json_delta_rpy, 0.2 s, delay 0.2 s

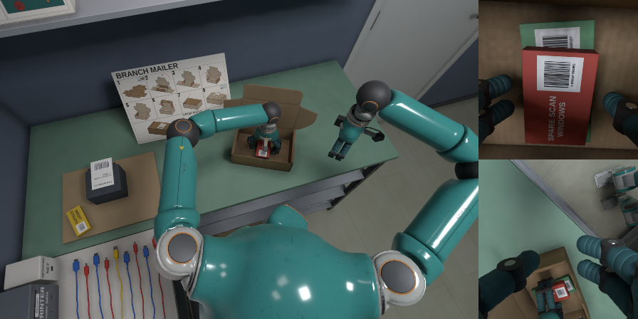R 391 -168 265, -1 0 -100, -94 34 0, 31, tips 0 -24 145, 12 23 147, -12 24 147. L 498 47 35, 0 0 -100, 6 100 0, 75, tips 0 47 146, 12 -45 147, -12 -45 147. Base. Camera -42 102 959, 46 4 -89, 11 -99 1

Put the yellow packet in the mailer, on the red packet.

{"left": {"position": {"x": 0.2, "y": 4.3, "z": 40.6}, "grip": 0.60}}
